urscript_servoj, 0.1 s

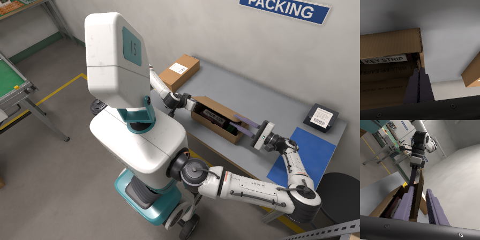R joints 90 71 -121 92 11 70 9, 424 -195 199, 4 100 0, 67 -3 74, 30. L joints 94 25 -107 129 -139 88 110, 463 61 117, 69 -3 -72, 2 100 -2, 2. Torso joints 320. Base. Camera -110 -385 976, 40 43 -81, 62 -78 -10
servoj([1.5753, 1.2408, -2.1079, 1.6109, 0.1977, 1.2195, 0.1635]) # right
rq_move(195) # right
servoj([1.6487, 0.4368, -1.8604, 2.2556, -2.4212, 1.5360, 1.9152]) # left
rq_move(251) # left
set_torso([0.320])
set_base([0.000, 0.000, 0.0000])

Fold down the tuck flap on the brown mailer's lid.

servoj([1.5759, 1.2433, -2.1084, 1.6129, 0.1955, 1.2184, 0.1639]) # right
rq_move(255) # right
servoj([1.6469, 0.4408, -1.8623, 2.2584, -2.4285, 1.5327, 1.9187]) # left
rq_move(255) # left
set_base([0.000, 0.000, -0.0001])
